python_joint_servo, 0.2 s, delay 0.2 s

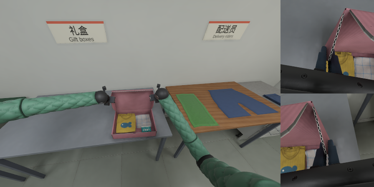R joints 21 21 -21 121 15 -92 23, 762 -174 258, 64 8 -77, 13 -99 1, 6. L joints 77 54 -96 121 36 -63 74, 764 196 258, 64 -10 -76, -14 -99 1, 6. Torso joints 847. Base. Camera 149 -4 818, 78 -6 -62, -8 -100 0
right.servo_j([0.365, 0.371, -0.374, 2.110, 0.269, -1.613, 0.405])
right.gripper.move(0.006)
left.servo_j([1.350, 0.940, -1.675, 2.110, 0.625, -1.107, 1.284])
left.gripper.move(0.006)
torso.move(0.847)
base.move(0.000, 0.000, 0.000)

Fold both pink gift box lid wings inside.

right.servo_j([0.371, 0.318, -0.403, 2.107, 0.120, -1.682, 0.525])
right.gripper.move(0.008)
left.servo_j([1.336, 0.883, -1.659, 2.110, 0.589, -1.268, 1.448])
left.gripper.move(0.008)
